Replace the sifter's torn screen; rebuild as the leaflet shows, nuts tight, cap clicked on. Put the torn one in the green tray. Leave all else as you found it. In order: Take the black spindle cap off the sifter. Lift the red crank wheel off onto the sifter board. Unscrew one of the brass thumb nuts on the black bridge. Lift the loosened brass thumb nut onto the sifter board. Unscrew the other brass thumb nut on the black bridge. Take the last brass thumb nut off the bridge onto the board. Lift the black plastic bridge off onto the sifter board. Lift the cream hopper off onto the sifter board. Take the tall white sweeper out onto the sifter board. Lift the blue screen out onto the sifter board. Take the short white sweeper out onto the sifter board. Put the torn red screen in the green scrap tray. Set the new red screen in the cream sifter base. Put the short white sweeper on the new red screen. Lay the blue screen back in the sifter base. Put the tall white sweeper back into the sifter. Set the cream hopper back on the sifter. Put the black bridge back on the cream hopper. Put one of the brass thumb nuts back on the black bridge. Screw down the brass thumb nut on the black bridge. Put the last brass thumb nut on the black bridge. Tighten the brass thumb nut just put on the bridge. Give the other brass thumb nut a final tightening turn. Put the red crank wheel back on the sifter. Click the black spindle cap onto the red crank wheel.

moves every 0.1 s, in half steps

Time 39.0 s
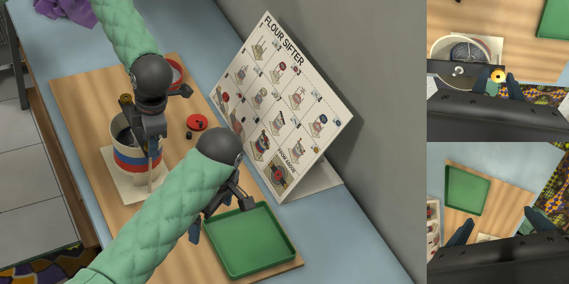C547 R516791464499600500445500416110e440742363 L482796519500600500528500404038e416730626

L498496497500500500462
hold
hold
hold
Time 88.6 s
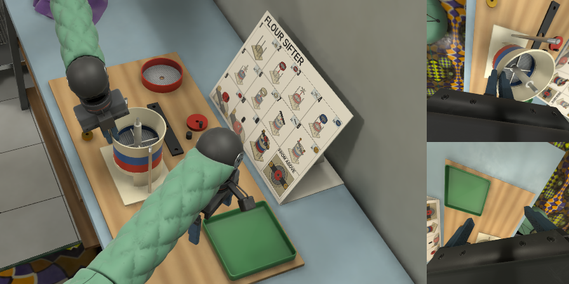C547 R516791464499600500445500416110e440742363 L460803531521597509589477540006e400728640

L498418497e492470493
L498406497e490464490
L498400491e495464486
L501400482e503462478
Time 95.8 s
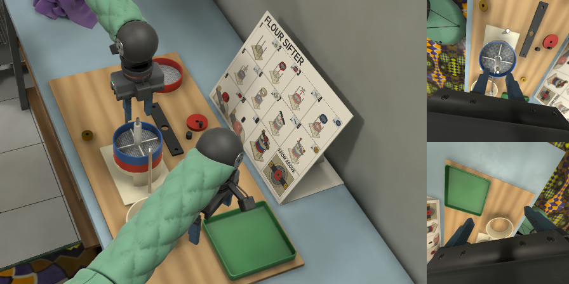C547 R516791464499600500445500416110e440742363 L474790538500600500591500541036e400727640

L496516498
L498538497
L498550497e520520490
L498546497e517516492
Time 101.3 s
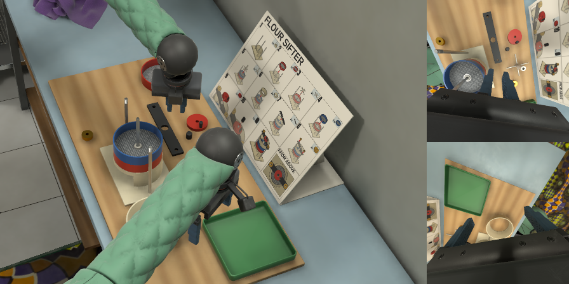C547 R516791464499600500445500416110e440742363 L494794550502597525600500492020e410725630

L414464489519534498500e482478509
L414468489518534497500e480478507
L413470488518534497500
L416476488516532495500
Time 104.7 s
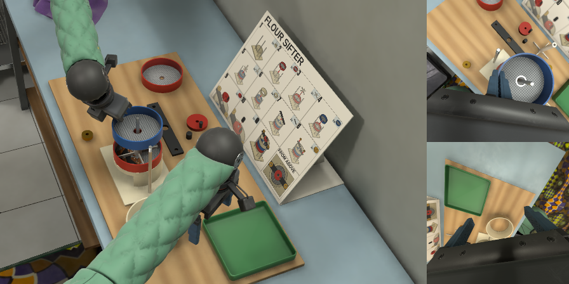C547 R516791464499600500445500416110e440742363 L462798546524588540586500448002e400721637

L497396502e482466499
L490400520e470476510
L484406542e455486526
L476422565e441506544
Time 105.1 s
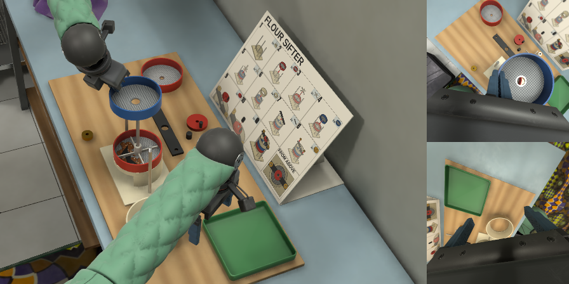C547 R516791464499600500445500416110e440742363 L460777551524588540586500448002e391715642

L470442583e434524555
L465476594e428542561
L465506596e430556560
L470538587e439568556
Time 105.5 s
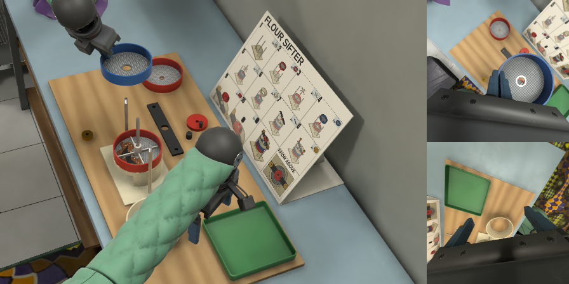C547 R516791464499600500445500416110e440742363 L453771571524589540586499448002e373724656

L474562575e449570546
L477582560e459566536
L480592547
L484598535
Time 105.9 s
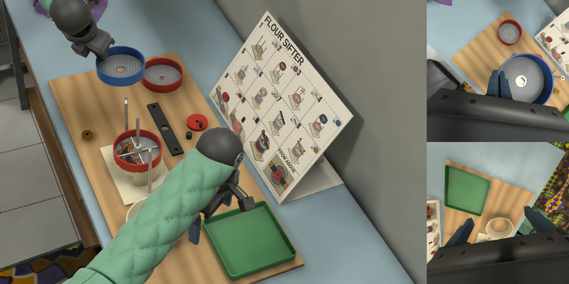C547 R516791464499600500445500416110e440742363 L449788585524588540586500448002e361739665

L486600525
L492602519e496538508
L492606513e502532506
L493602508e510530503
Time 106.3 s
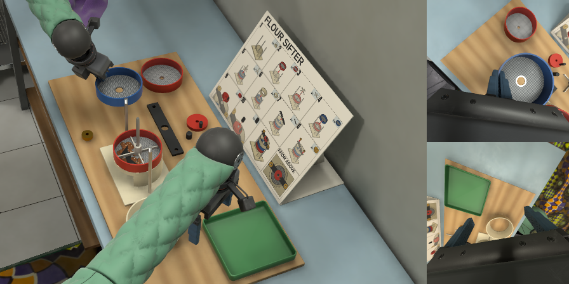C547 R516791464499600500445500416110e440742363 L447811590524588540586500449002e358749668

L494602505e518524497
L495590504e521534494
L497570500e519534498
L497548500e516526498
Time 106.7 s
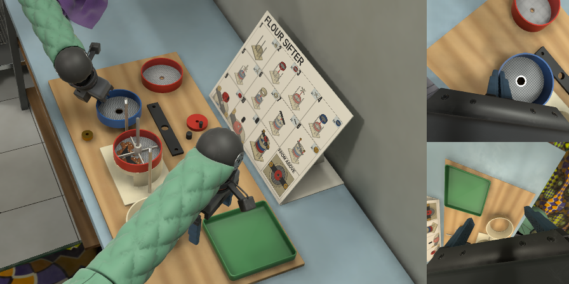C547 R516791464499600500445500416110e440742363 L447830591524588540586500449002e360756668

L499528498e516516495
L498510497
hold
hold
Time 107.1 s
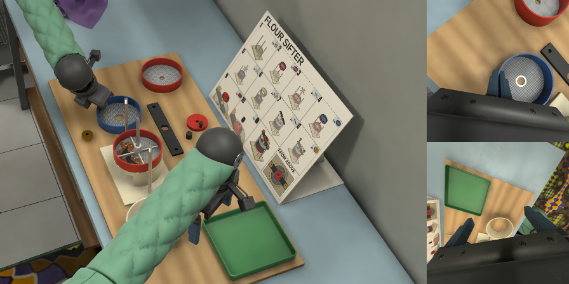C547 R516791464499600500445500416110e440742363 L446835591524588540586500448002e361758668

hold
L499496498500500500518
hold
hold
hold
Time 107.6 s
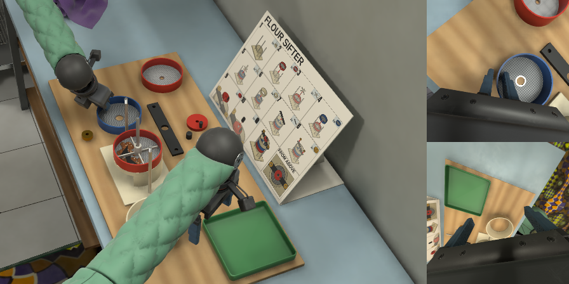C547 R516791464499600500445500416110e440742363 L447835591524588540586500448020e361758668

L497492500
L497470500
L498442497
L502416489
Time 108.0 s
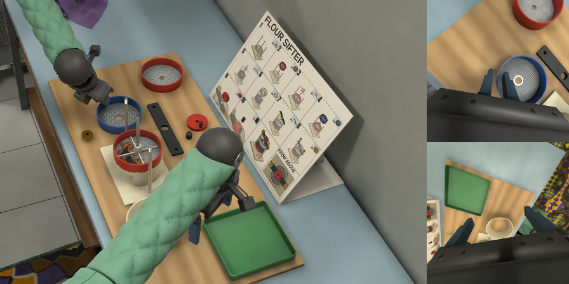C547 R516791464499600500445500416110e440742363 L447830591524588540586500448020e359757668

L507400482500500500514
L513400470e536458481
L519402458e549446476
L526406445e566442465
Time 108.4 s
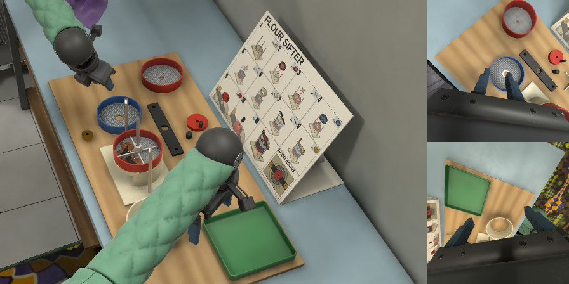C547 R516791464499600500445500416110e440742363 L450809585524589540586500448034e364749666

L530414437e574442459
L533426430e580440450
L535434424
L539440418
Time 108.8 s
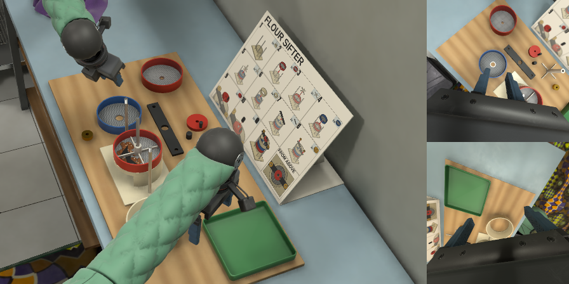C547 R516791464499600500445500416110e440742363 L457793571524589540586500448034e379736657

L541448412
L543460410e588452424
L544470409e586456421
L543482408e586468418
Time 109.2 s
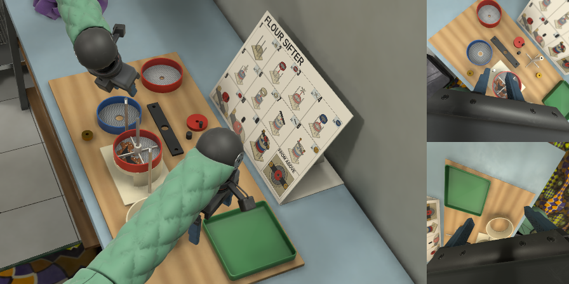C547 R516791464499600500445500416110e440742363 L467784552524588540586500449034e397725641

L539500416e580484423
L527516440
L515526466
L503516488
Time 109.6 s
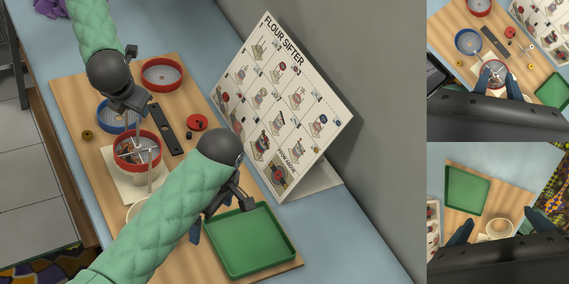C547 R516791464499600500445500416110e440742363 L474787538524588540586500449034e409722631

L498504497
hold
hold
L498524497
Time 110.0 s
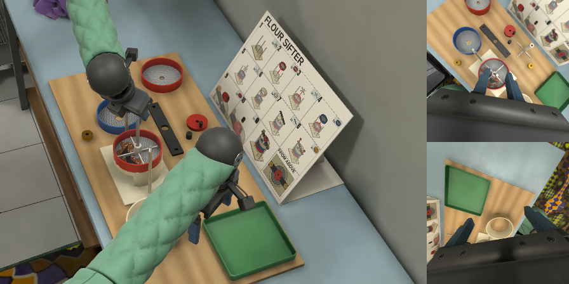C547 R516791464499600500445500416110e440742363 L474788538524589540586500448034e409723630

L499554498
L500580500e524536492
L499594498502500499500e529540488
L498590497e528544491
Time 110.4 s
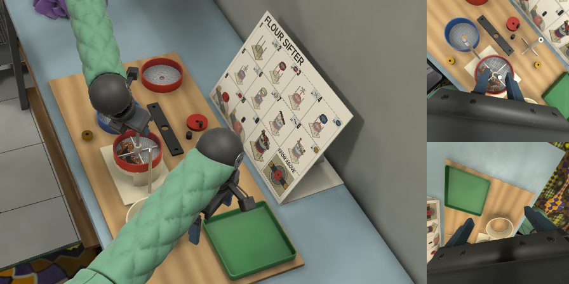C547 R516791464499600500445500416110e440742363 L475802538524588540586500449034e413729630

L496576498e526542491
L496554498e520530490
L496534498
L498512497
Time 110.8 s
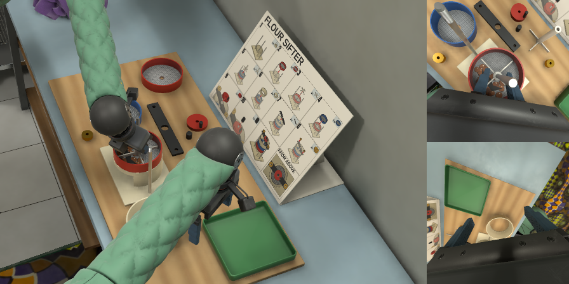C547 R516791464499600500445500416110e440742363 L474818538525588541586500448034e416735629

hold
hold
L498498497500500500466
hold
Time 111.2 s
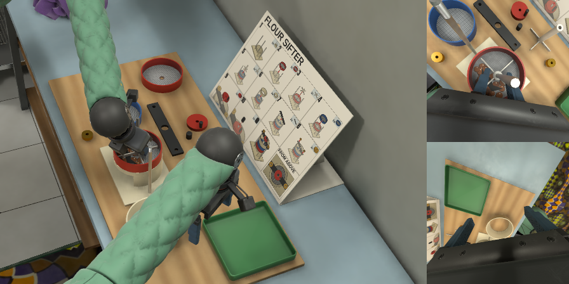C547 R516791464499600500445500416110e440742363 L474819538524588540586500448034e416735629

L497496500
hold
hold
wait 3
L498470497
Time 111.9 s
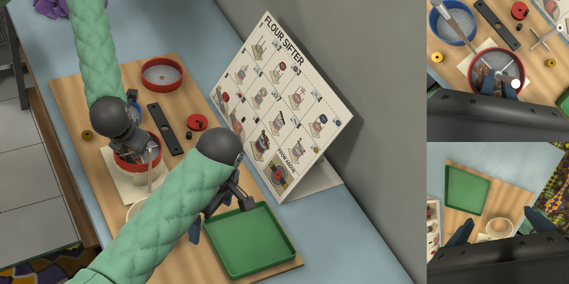C547 R516791464499600500445500416110e440742363 L474819538524588540586500448017e416736629

L498440497
L498416497
L497408500e489464498
L499402498e488460497
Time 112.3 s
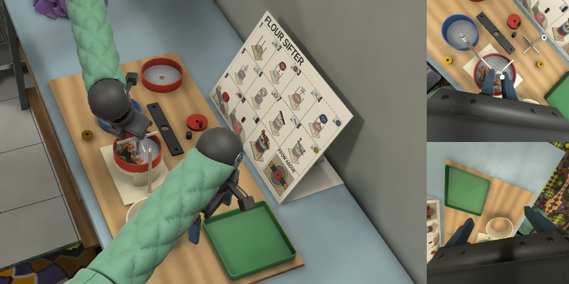C547 R516791464499600500445500416110e440742363 L474803538525588540586500448017e412729630

L497400500e488464497
L492406513e479472508
L488418534e468482521
L478448567e452502546
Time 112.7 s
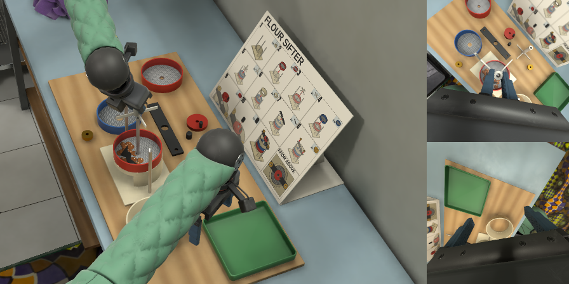C547 R516791464499600500445500416110e440742363 L473784542525588540586500448017e405722633

L470480590e441524562
L467504600e433538570
L467516600e430544567
L469522598e428550567
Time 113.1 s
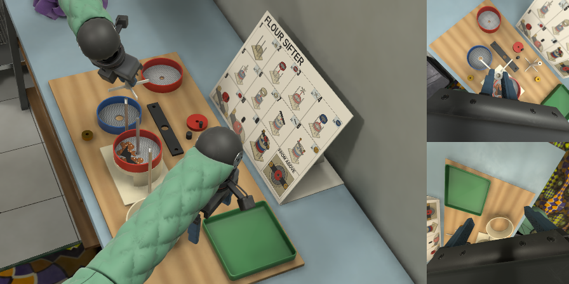C547 R516791465499600500445500416110e440742363 L467784562525588540586499448016e389728649

L469526596e428556561
L468534594e428554554
L468538591
L470542590
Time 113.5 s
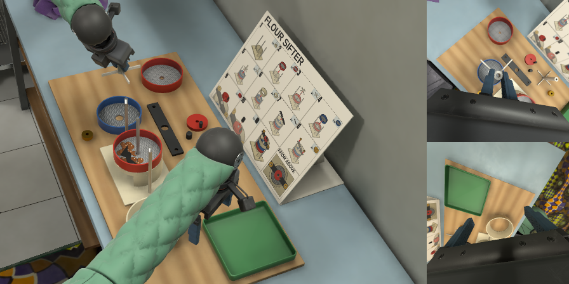C547 R516791464499600500445500416110e440742363 L460791583525588540586500448016e371740662

L472550589
L472556583
L473562578
L476570571
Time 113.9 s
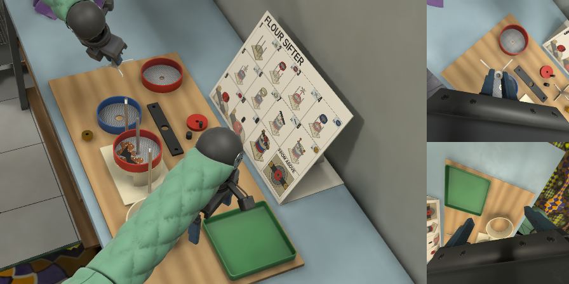C547 R516791464499600500445500416110e440742363 L454804601524588540586500448016e353754670

L478578564
L481584552
L486588538
L491582522e493510500
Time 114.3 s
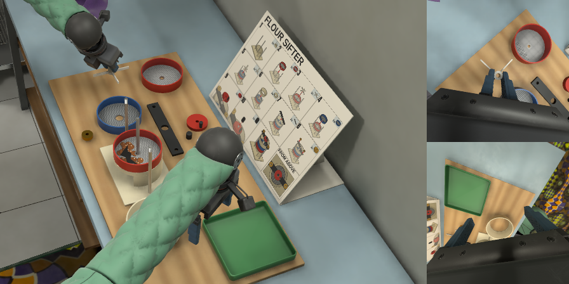C547 R516791464499600500445500416110e440742363 L451823613524588540586500449016e342764673

L496566508
L497542500
L496528498
hold
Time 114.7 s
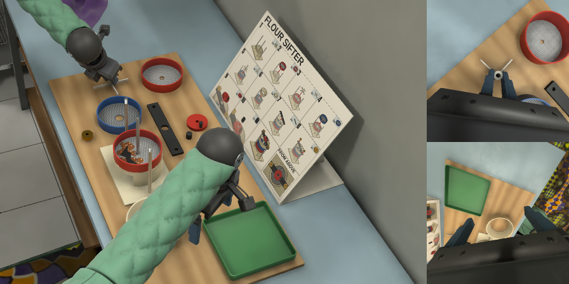C547 R516791464499600500445500416110e440742363 L450834615524588540586500448016e341765673

hold
hold
L498498497500500500518
hold
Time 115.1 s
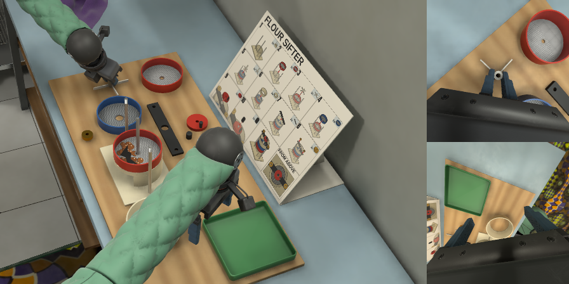C547 R516791464499600500445500416110e440742363 L450834615524588540586500448023e341765673

hold
hold
R496496501499500498460 L497492500
R483496518496496495460 L497474500
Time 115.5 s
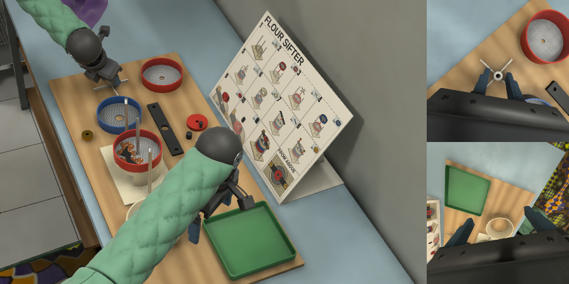C547 R516791465500600499445500416110e440742363 L450834615524588540586500448034e341765673

R468494537496492491460 L502456503
R452492559493488488460 L523450518
R444490569492486486460 L546456535500500500486
R441490574491486484460 L562472549
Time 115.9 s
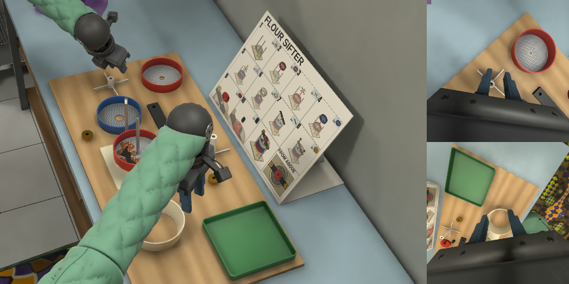C547 R506790478510599495453500412031e441738368 L457825620524588540586500448020e342764673

R440490577491486482478 L568486554
R440492577492486483500 L564496552
R438490577492484483500e514474559 L558502547
R441490574494486482500 L542508533
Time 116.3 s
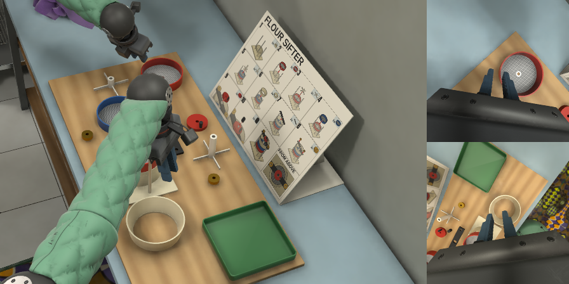C547 R493788495524597490463500407020e443732377 L471825631524588540586500449020e347761672

R437490580494484482500 L528510521
R438494577494484482500 L512506509
R440494577494486482500
R442496573495486484500
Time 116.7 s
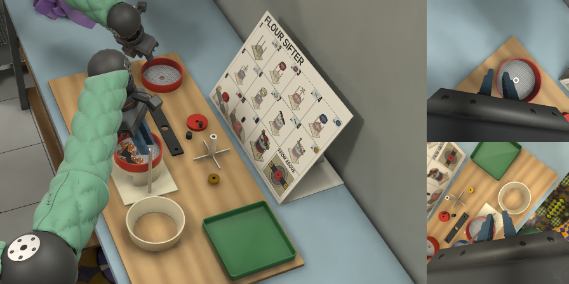C547 R480788512538592489474500404020e445726391 L473827633524588540586500448020e350761671

R448496567496486485500
R458500554498490487500
R470504537500494490500e505494546
R485504516501496494500
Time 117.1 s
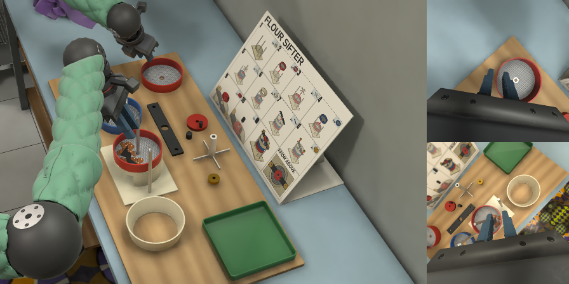C547 R473788522546588491480500402020e445723402 L473827633524588540586500448020e350761671

R492498503
hold
hold
hold
hold
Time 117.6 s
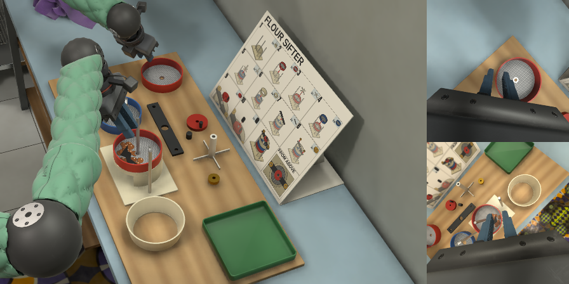C547 R472788523547588491481500402020e445722402 L473827633524588540586500448020e350761671

L497496500
L497496500
hold
hold
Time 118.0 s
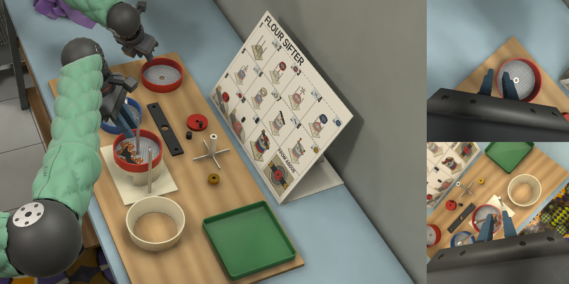C547 R472788523547588491481500402020e445722402 L473827634524588540586500448020e349761671

R499526498
R499558498
R497586500
R497598500 L499500498
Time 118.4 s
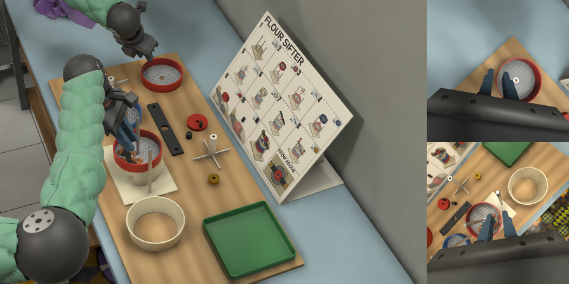C547 R472802523547588491481500402020e447728403 L473827634524588540586500448020e349761671

R499598498e518556521 L498518497
R499586498500500500500 L496536495
R496560498 L496538495500502500500
R496536498 L498528497e515494496
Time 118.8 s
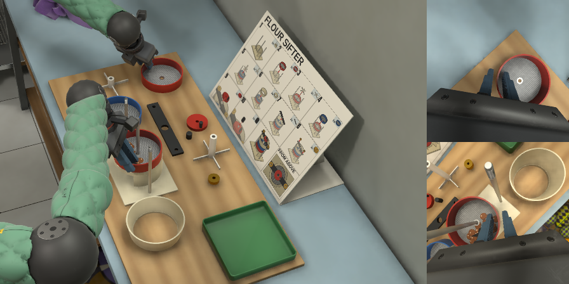C547 R472819523546588491480500402020e450738406 L473835633524588540585500448020e350762671

R496516498 L498512497
hold
hold
R499496498500500500480 L497496500500500500480
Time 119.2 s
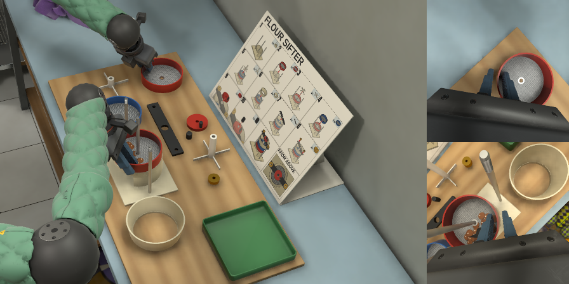C547 R472821523546588491481500402020e451739406 L473836633525588540585500448020e351761671

hold
L499496498
hold
hold
hold
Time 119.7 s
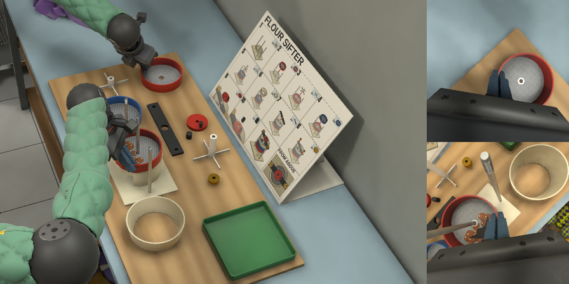C547 R472821523546588491480500402002e451739406 L473836633524588540585500448002e351761671

R497470500 L498470497
R497440500 L496442491
R496416498 L494418475
R496408498 L492410456
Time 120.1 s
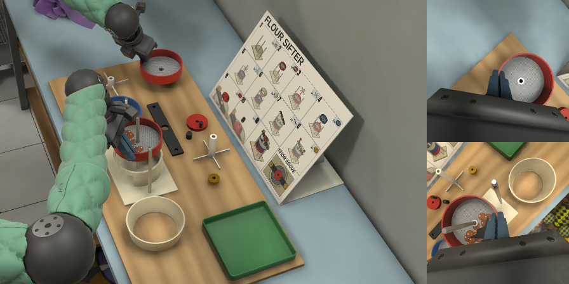C547 R472808523546588490480500402002e449734405 L473823630525588540585500447002e350760671

R499402498e487456500 L490414440
R500402497e486454501 L490420430
R504400492 L488426421
R515408484 L486432415e550458480
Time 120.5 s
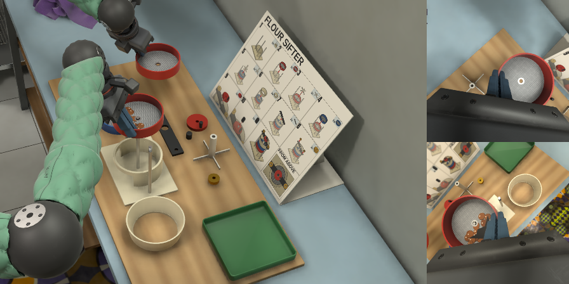C547 R472790523546588491481500402002e446723402 L471809617525588540585500448002e355754669

R542440463 L487438410e555454476
R569476446 L487442410e555456474
R580508437 L486448408
R580522437 L486448405
